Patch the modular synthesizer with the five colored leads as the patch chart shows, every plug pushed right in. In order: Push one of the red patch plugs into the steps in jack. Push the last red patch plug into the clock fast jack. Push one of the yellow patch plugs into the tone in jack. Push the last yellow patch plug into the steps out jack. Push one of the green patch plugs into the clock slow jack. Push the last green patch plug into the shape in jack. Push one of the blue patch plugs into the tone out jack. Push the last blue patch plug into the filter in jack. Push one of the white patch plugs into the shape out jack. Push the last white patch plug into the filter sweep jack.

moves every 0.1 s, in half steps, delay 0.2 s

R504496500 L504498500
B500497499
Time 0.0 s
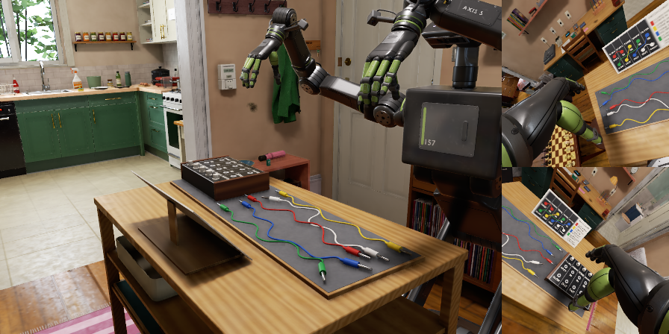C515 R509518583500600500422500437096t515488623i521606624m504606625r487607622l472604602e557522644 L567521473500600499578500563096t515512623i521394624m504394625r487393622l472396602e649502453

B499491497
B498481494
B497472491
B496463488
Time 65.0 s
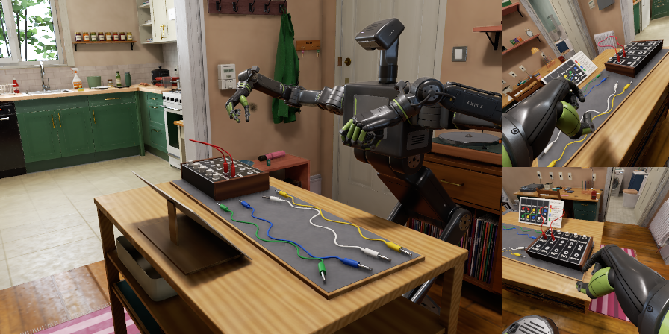C515 R488558654529582450413500450013t515527625i515566625m506544574r490540566l478539559e548547735 L565560517473593523596525511013t517473607i518433608m506456574r490460566l479461560e674543498

L430548560514484495500
L432548560511484493500
L432548560512484495500
L432552558514484495500e400520498
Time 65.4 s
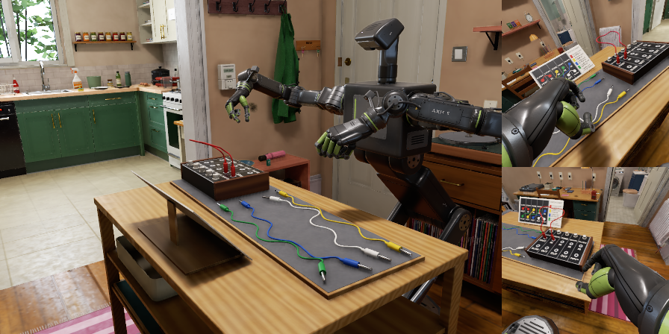C515 R487558654529582450413500450013t515527625i515566625m506544574r490540566l478539559e548547735 L550570530474592529595520523013t517473607i518433608m506456574r490460566l479461560e656545493

L434554555514484495500e400524506
L434556555512484495500e403532512
L438560551512484495500e409540519
L449558544512484495500e427536520
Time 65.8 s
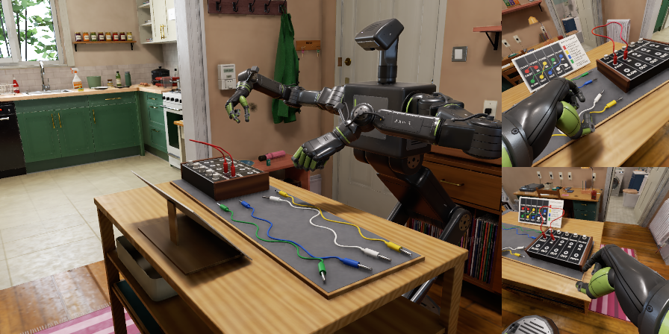C515 R487558654529582450413500450013t515527625i515566625m506544574r490540566l478539559e548547735 L535581543474590535593513535013t517473607i518433608m506456574r490460566l479461560e635550492

L463552535512484495500e447536518
L476540522510488497500
L487532513508492497500
L494516504
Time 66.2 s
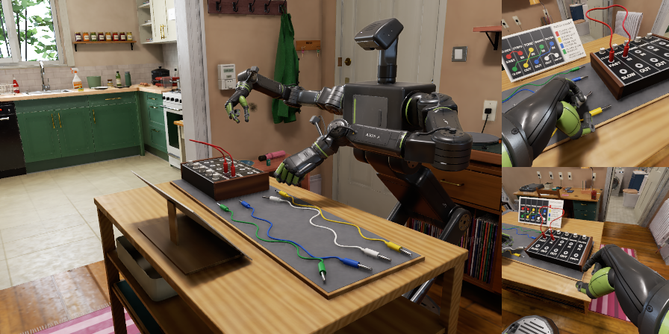C515 R487558654529582450413500450013t515527625i515566625m506544574r490540566l478539559e548547735 L523594554474588540588505547013t517473607i518433608m506456574r490460566l479461560e618558496

L500504502500498500500
hold
hold
hold
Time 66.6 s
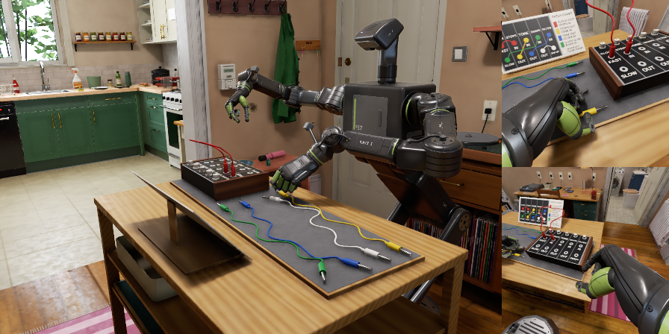C515 R487558654529582450413500450013t515527625i515566625m506544574r490540566l478539559e548547735 L521598556473587542586502550013t517473607i518433608m506456574r490460566l479461560e615561498

hold
hold
L504496498
hold
L504496500
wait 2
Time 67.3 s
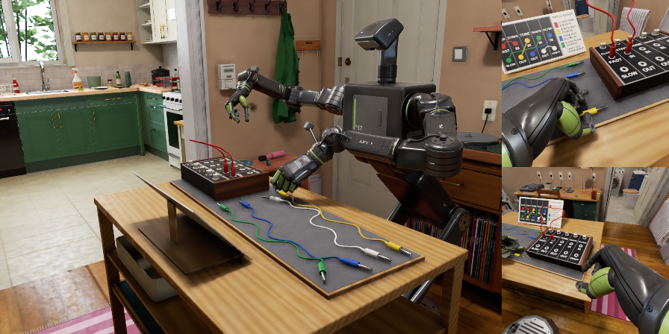C515 R487558654529582450413500450013t515527625i515566625m506544574r490540566l478539559e548547735 L521598555473587542586502550013t517473607i518433608m506456574r490460566l479461560e615561498

L502506500
L502516502
L504524504
L504524502
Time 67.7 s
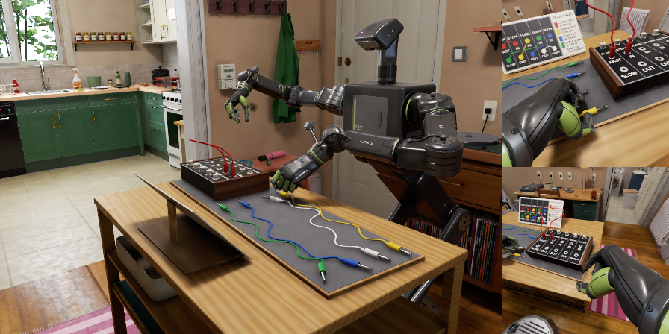C515 R487558654529582450413500450013t515527625i515566625m506544574r490540566l478539559e548547735 L521599556473587542586503550013t517473607i518433608m506456574r490460566l479461560e615562498

L502522500
L502518500502502502500t500495500i500505500
L502514500
L502508498500500500500i500505500
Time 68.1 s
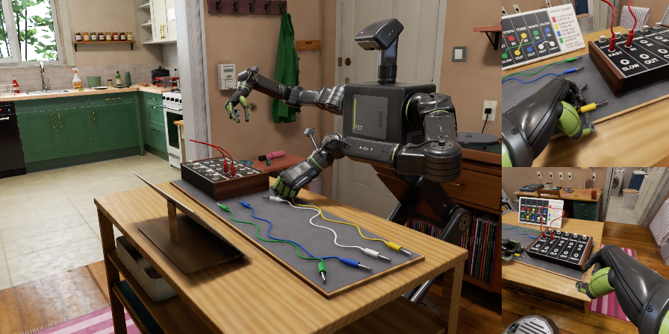C515 R487558654529582450413500450013t515527625i515566625m506544574r490540566l478539559e548547735 L522604556473587542586502550013t517473607i518433608m506456574r490460566l479461560e616565499

Li500505500
Lt500499500i501505500
Lt500498500i501505500
Lt500497500i500501500
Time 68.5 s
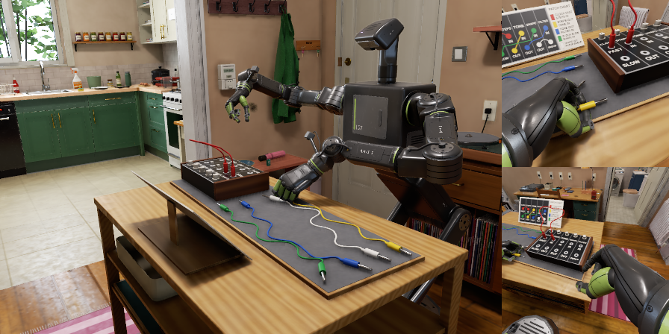C515 R487558654529582450413500450013t515527625i515566625m506544574r490540566l478539559e548547735 L522606556473586542587503550006t517468607i518439608m506457574r490460566l479461560e616566499

Lt500499499i500503499
Lt500494497i501507496m500500498r500500498l500500498
L502500500t501490495i502511494m500500497r500500497l501500497
L502490500498500500500t501488494i502512493m500500497
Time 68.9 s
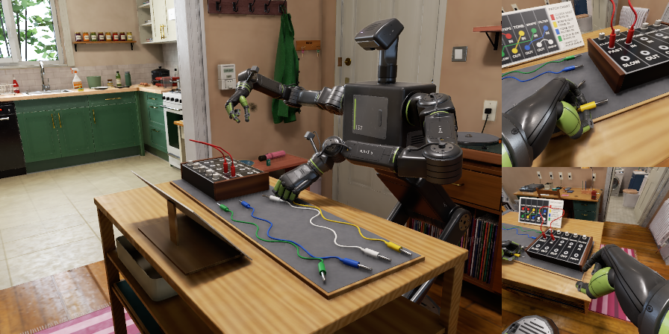C515 R487558654529582450413500450013t515527625i515566625m506544574r490540566l478539559e548547735 L522606556473586542587503550003t518467607i518441609m506457574r490460566l479461560e616566499

L500474502494504500500m500500497r500500497l501499497
L497454508486508501500t501492496i502508496m500500497r500500497e478468500
L495442514478512502500t501495498i501505498m500500497l500500498e464456505
L490436523470516500500m500500497r500500497l500500498
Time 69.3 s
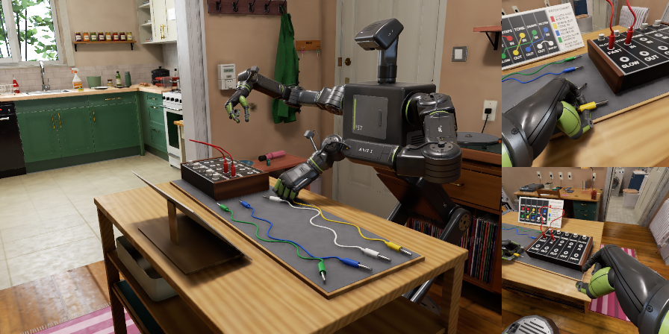C515 R487558654529582450413500450013t515527625i515566625m506544574r490540566l478539559e548547735 L521602556474588540588504548001t517466606i519443608m506457570r490460563l479460556e614563499

L485436533466518501500m500500497l500500498
L479438542466518501500i501506497m500500497r500500497l500499498
L476446548466518501500
L472452552464518501500m500499498r500499498l500499498
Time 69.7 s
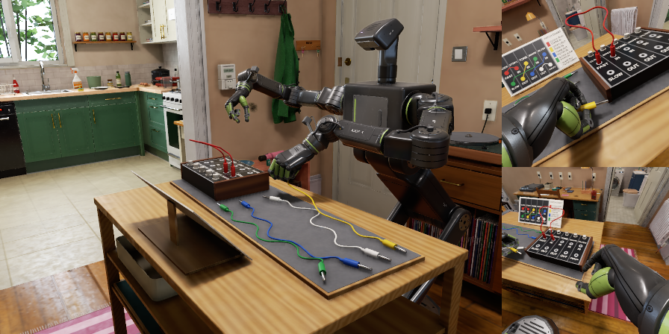C515 R487558654529582450413500450013t515527625i515566625m506544574r490540566l478539559e548547735 L519591561476594525592514537002t518466606i519443608m507457567r491460560l479460554e606555501

Re500500500 L470456557464518501500e430446550
L471462559466518501500e434450555
L469468561466518503500m500499499r499499499l500499499e439452561
L467472561466520503500
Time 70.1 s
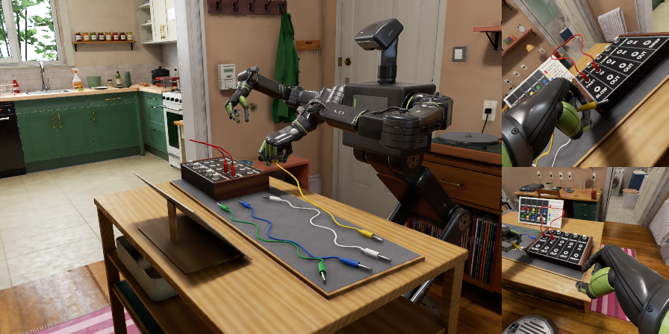C515 R487558654529582450413500450013t515527625i515566625m506544574r490540566l478539559e548547735 L513581571478597502596521520002t518466606i519443608m506456564r491459557l479459551e591544510

L467474561466518501500
L465474559466518501500m500500499r500498499
L460474557466518503500
L456476552466518503500t500495497
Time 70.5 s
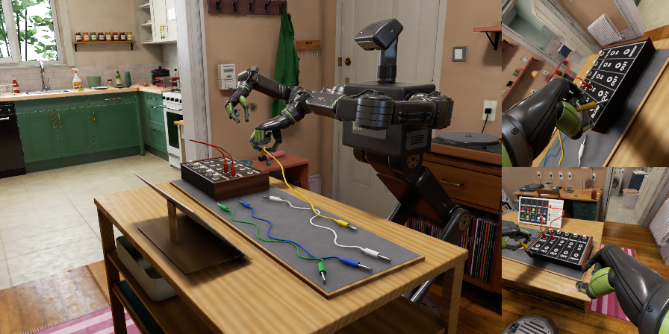C515 R487558654529582450413500450013t515527625i515566625m506544574r490540566l478539559e548547735 L505575583476595480597525500002t518466606i519443608m506455563r490458556l478458551e578535524

L451476546466518503500t500493497i501508496e470470575
L447478534466520503500t500492496i501509495e473482570
L441482521466520501500t501491495i502510494e477504560
L438490499466518501500t501490495i502511494e481520544
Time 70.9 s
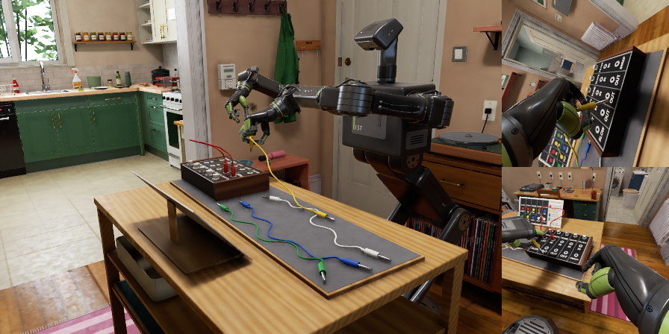C515 R487558654529582450413500450013t515527625i515566625m506544574r490540566l478539559e548547735 L493570595470586458595523478002t518466606i518443608m506455562r490457556l478458550e569528544

L438498479466518503500t501489494i502512493e486528527
L441508469466520503500e489532517
L445516466466520503500e491540513
L456524471466518503500i495510494e493538513
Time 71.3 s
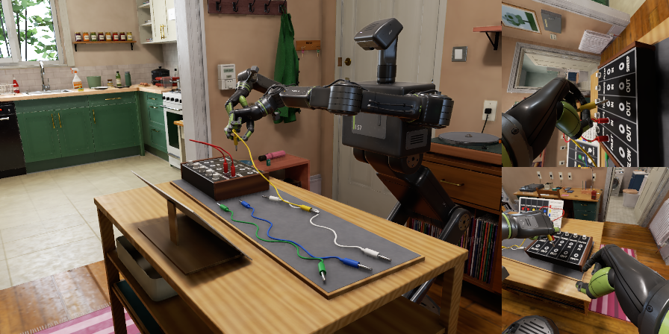C515 R487558654529582450413500450013t515527625i515566625m506544574r490540566l478539559e548547735 L481568595464574443591516463002t518466606i520443608m506455562r490457556l478458550e566531550

L468528476466518503500t504488494e493542511
L481526485472516502500t505490494i496508495e496542504
L489524491478512502500t504494497i500506497e498538502
L496512494488508501500t502495497i500505497e496524504
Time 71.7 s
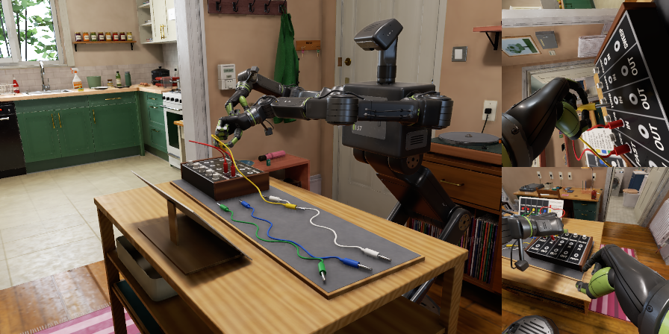C515 R487558654529582450413500450013t515527625i515566625m506544574r490540566l478539559e548547735 L470573588455558432585505448002t516466607i520444608m506455562r490457556l478458550e565539552

hold
L504498498500500500500
hold
hold
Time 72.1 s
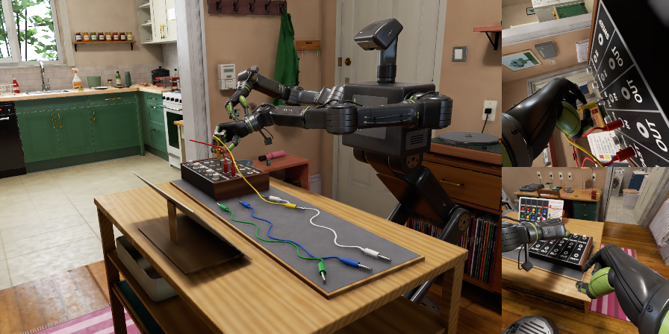C515 R487558654529582450413500450013t515527625i515566625m506544574r490540566l478539559e548547735 L468576587450550430582500442002t519466606i518443608m506455562r490457556l478458550e564545552

hold
L502500500492500505500
L502502502483500507500e497514516
L504502504479500508500e497522516
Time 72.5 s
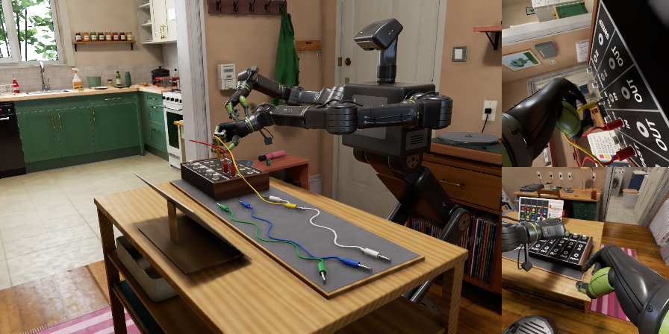C515 R487558654529582450413500450013t515527625i515566625m506544574r490540566l478539559e548547735 L468576587450550429582500442002t519466606i518443608m506455562r490457556l478458550e564544552

L502502502481500508500
L502502502488500505500e497516514
L504506500
L504508500e500522506
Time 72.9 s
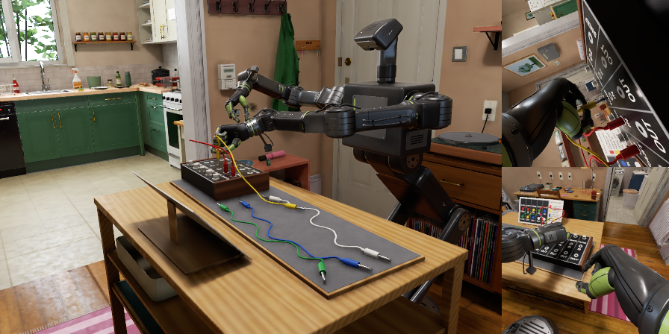C515 R487558654529582450413500450013t515527625i515566625m506544574r490540566l478539559e548547735 L467576588448536423582496443002t519466606i518443608m506455562r490457556l478458550e564547554

L504512498t499496498e500522504
L502512498e500518506
L502510500e500512506
L504504500e498504506
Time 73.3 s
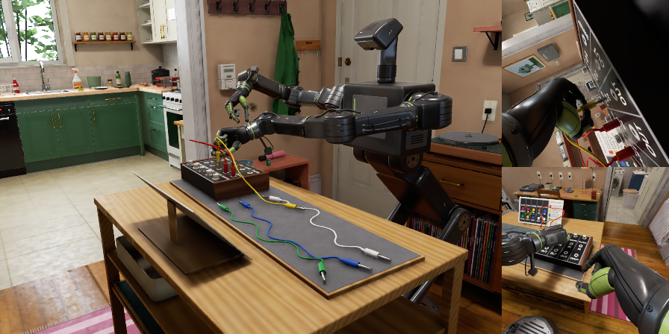C515 R487558654529582450413500450013t515527625i515566625m506544574r490540566l478539559e548547735 L468579587448536423582496443002t518466606i518443608m506455562r490457556l478458550e564552555

L504502500
hold
hold
L504502500
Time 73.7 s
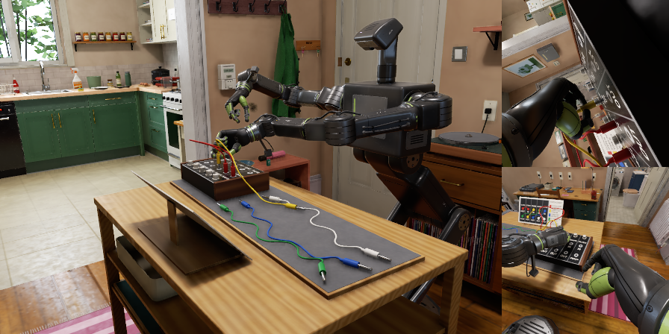C515 R487558654529582450413500450013t515527625i515566625m506544574r490540566l478539559e548547735 L467580588448536423582496443002t518466606i518443608m506455562r490457556l478458550e564553555

L504506500t500497498i501505497
L504506498t500499499i500502499
L502504498t500501500i500499500
Lt501504501i500497500
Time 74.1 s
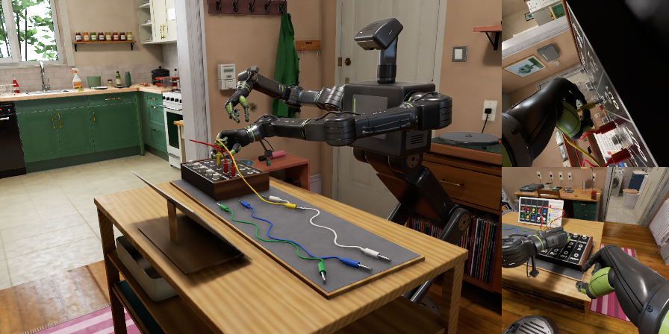C515 R487558654529582450413500450013t515527625i515566625m506544574r490540566l478539559e548547735 L468580588447536423582496443002t518466606i518443608m506455562r490457556l478458550e564553555

Lt500506501i499495500
Lt500508500i499491499m500501505r500502504l500502504
Lt499504499i499493499m500502507l500501503
Lt500501499i500496499m500502508r500502507l501502506
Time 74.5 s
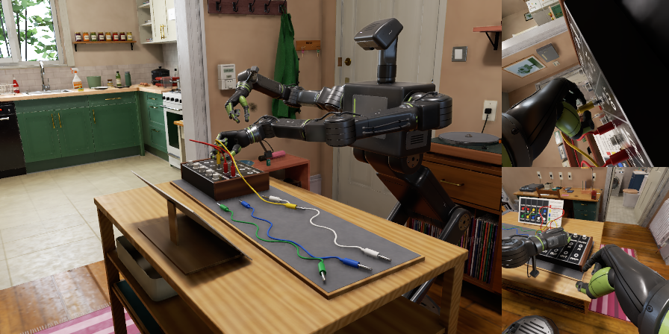C515 R487558654529582450413500450013t515527625i515566625m506544574r490540566l478539559e548547735 L467581588448536423582496443009t518471607i518438608m506455562r490457556l478458551e564554555

Lm500500506r500500504l500501503
Lt500499500i500501500m500500505r500500504l500500502
Lr500500502l500500502
Lm500500502r500500502
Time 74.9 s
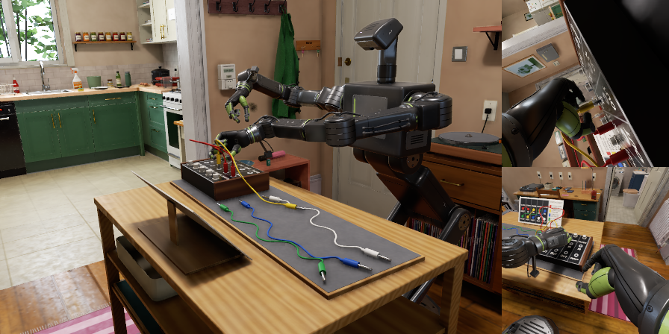C515 R487558654529582450413500450013t515527625i515566625m506544574r490540566l478539559e548547735 L467581588448536423582496443014t518473606i518433607m506457572r490459563l478460556e564554555

L504496498502500498500r500500502
L502494496513500491500l500500502
L499494492525500484500r500501501
L499494490531500482500l501500501
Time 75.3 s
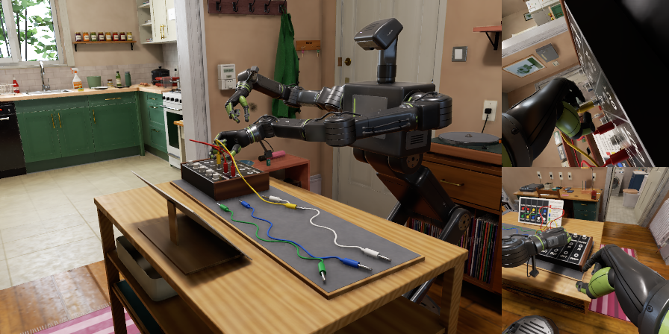C515 R487558654529582450413500450013t515527625i515566625m506544574r490540566l478539559e548547735 L467581587448538423582496443013t518473606i517434607m506457574r490459565l478460558e564554555

L499494492532500479500t500495500i501505500e500480494
L500494494532500479500e500466494
L502494496529500482500
L504496496519500488500t500498500i500505500e500488498
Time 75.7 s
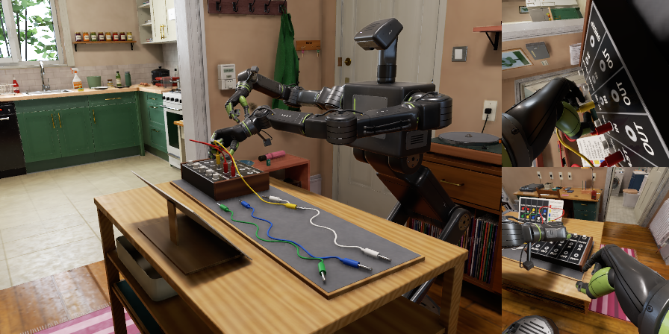C515 R487558654529582450413500450013t515527625i515566625m506544574r490540566l478539559e548547735 L467581587456561435581497442010t518471606i518436608m507457574r490460566l479460559e565551553

Lt500501500
L502498496t500503500i500505500
Li501505500
Li501505500
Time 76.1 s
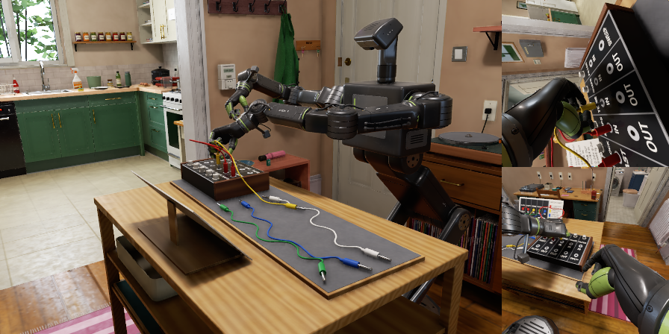C515 R487558654529582450413500450013t515527625i515566625m506544574r490540566l478539559e548547735 L467581587460571442581497441005t518469607i518441608m507457574r490460566l479460559e565548552

Lt500497499i500501499
Lt501492498i501504497m500500498r500500498l500500498
L504500496t501488495i501508494m500500497r500500497
L504502496t502484492i503514491l500500497
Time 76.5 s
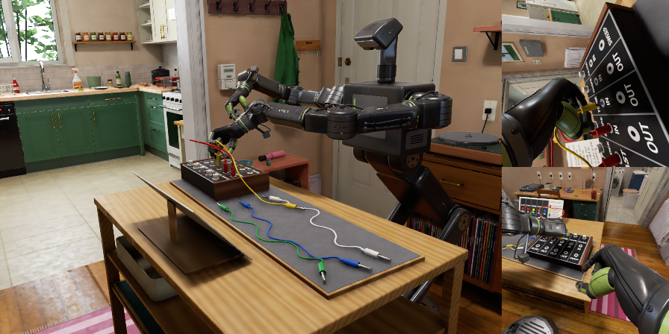C515 R487558654529582450413500450013t515527625i515566625m506544574r490540566l478539559e548547735 L467581587460571442581497441005t518470606i519444608m507457574r490460566l479460559e565548552

L502506496t502484491i504516490m500500497r500500497
L502512496t502483491i504518489m500500497r500500497l501499498
L504520496i504518488m500500497l501499498
L504526496t502483490m500500497r500500497l500499498
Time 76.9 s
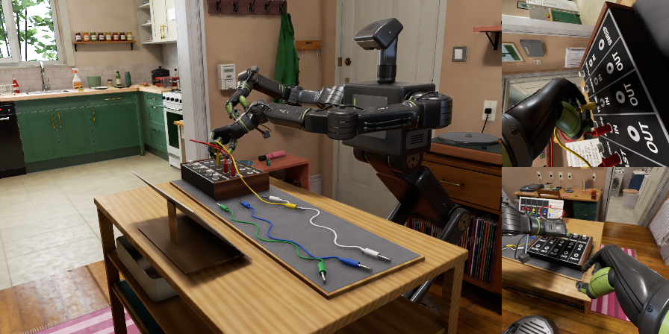C515 R487558654529582450413500450013t515527625i515566625m506544574r490540566l478539559e548547735 L467582587460571442581498441002t518467606i518443608m507456570r490460562l479460556e565548552

L502528494t502483491i504519488m500500497l500500498
L501530492
L501534490m500500497r500499498l500499498
L499540488
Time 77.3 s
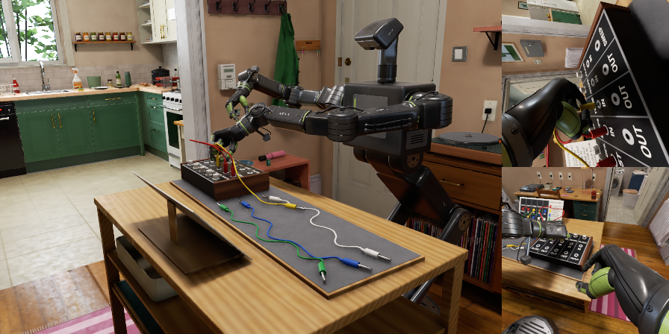C515 R487558654529582450413500450013t515527625i515566625m506544574r490540566l478539559e548547735 L467584587459571442581498441001t517466605i518443608m507456566r490460559l479459554e565549552

L497540486
L497536486m500499498r499499499l500500499
L497532484
hold
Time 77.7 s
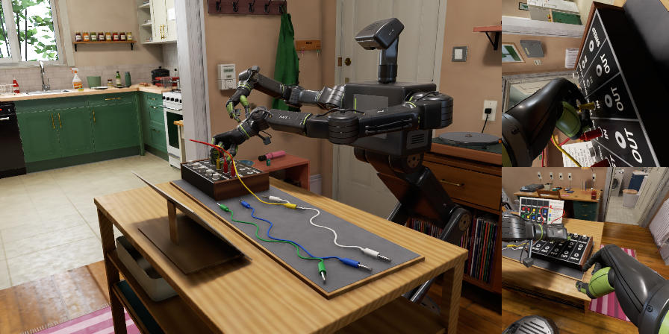C515 R488558655529582450413500450013t515527625i515566625m506544574r490540566l478539559e548547735 L467587587458571443580499441002t516466605i518443608m507456564r490459557l478458552e565552552

Lr500499499
L497520488
L499508490
L499506490
hold
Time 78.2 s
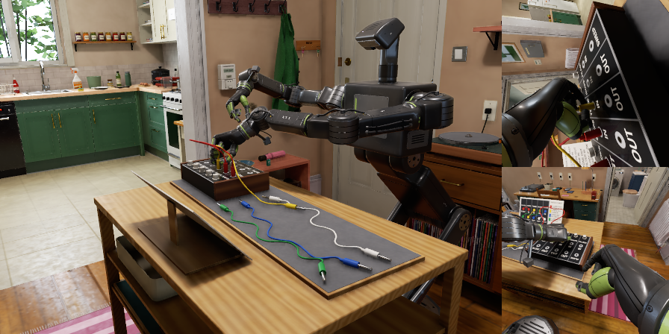C515 R488558655529582450413500450013t515527625i515566625m506544574r490540566l478539559e548547735 L467587587459571443580499441002t516466605i518443608m507455562r490458556l478459551e565552552

hold
hold
Rt500496501i499506502
Rt500484502i499519503
Rt499472501i499531500
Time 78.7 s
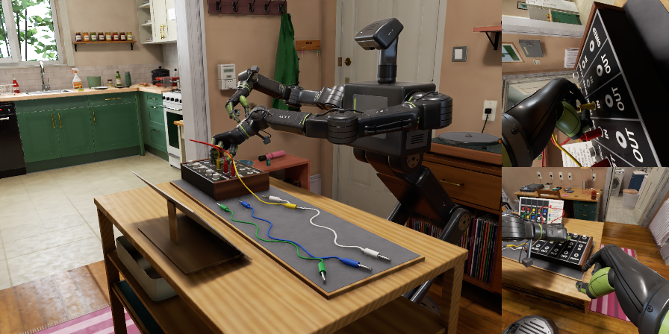C515 R487558654529582450413500450013t515527625i515566625m506544574r490540566l478539559e548547735 L467587587459571443581498441002t517466605i518443608m507455562r490458556l478459551e565551552

Rt500467498i501531497
Rt500475496i501521496
hold
hold
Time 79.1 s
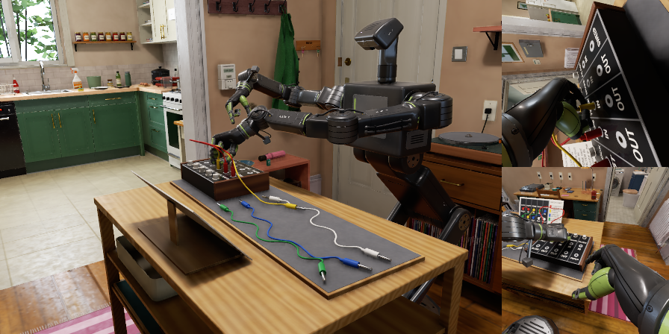C515 R487558654529582450413500450060t515497625i515599626m506544574r490540566l478539559e548547735 L467587587459571443581498441002t517466605i518443608m507455562r490458556l478459551e565551552

hold
Rt500499500i500501500
hold
hold
Rt500511502i500495502 L502504494r500499499
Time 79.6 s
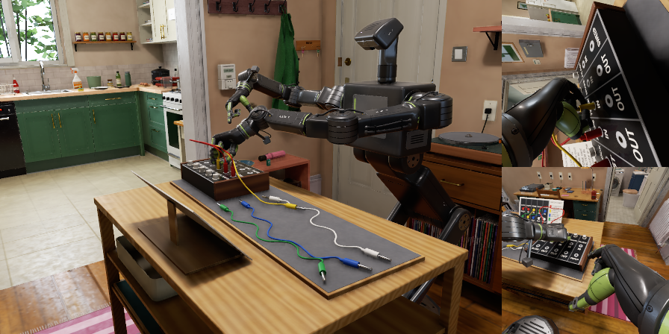C515 R487558654529582450413500450072t515488623i515605624m506544574r490540566l478539559e548547735 L467587587459571443581498441002t517466605i518443608m507455562r490458556l478459551e565551552

Rt500517500i499488501 L504500498t502488495i503513492m500501503r500500501l500500501
Ri500488501 Lt501498499i500501497m500502507r500501504l501502505
Rt500510494i500489496 Lt500506500i499492499m500501507r500501506
Rt500510488i500489489 Li499490499m500501506r500501505l501502507
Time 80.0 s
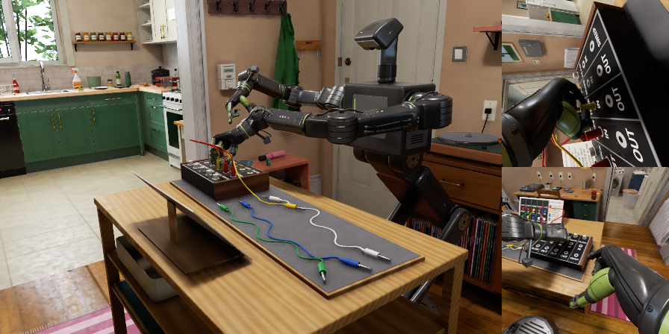C515 R487558654529582450413500450060t515497625i515599626m506544574r490540566l478539559e548547735 L467586587460571442581498441002t517466606i518443609m507455563r490457556l478459551e565551552

Rt501511485i501487483 L502500500t500508501i499491500
Rt501512488i501489486 L506488506t500504501i499496500m499500505r500500503l500500503
R502498496t501512493i501490492 L515474513t500501501i500500501m499500505r500500504e500480500
R510498479500498500500i501490498 L530456524i500501500m499499505e498466498
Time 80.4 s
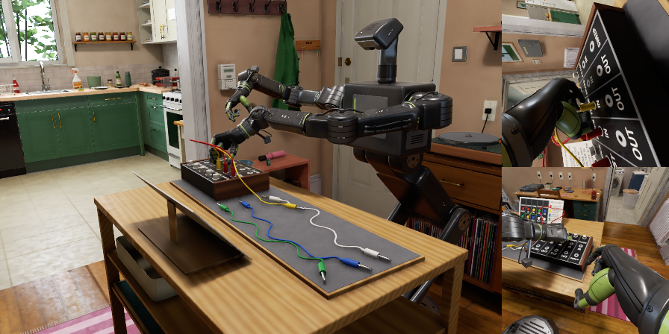C515 R487558654529582450413500450035t516512613i515581615m506544574r490540566l478539559e548547735 L468586588460571442581498441011t517472606i517433607m507457569r490459562l479461558e565551552

R519498458502496502500t501504499i501495500e496496498 L545444533500498500500i500501500m500499502r500501502e500450496
R527498436502494504500i501495500e477486486 L563440539504492502500e502448494
R532496419502494502500e468480480 L579440536508486501500e505454492
R533496411502494502500 L589448511510482501500e512448475
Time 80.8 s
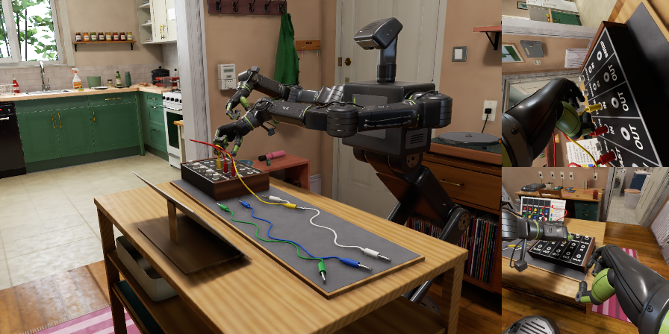C515 R488558650529582451414500449018t517524606i517569608m506544574r490540566l478539559e547546735 L473579592460571442581498442013t517473607i517433608m506457575r490459566l479461560e565544551

R533500411502494502500t500503500i500499500 L595460478512478503500e520454454
R533500411502492504500t500501500 L597470452512474503500
R533500411502492504500t500503499i500496499m500500499r500500499 L593478438514474503500
R531498413502494504500t500502500i500499500m500500501r500500501 L589480431514476503500
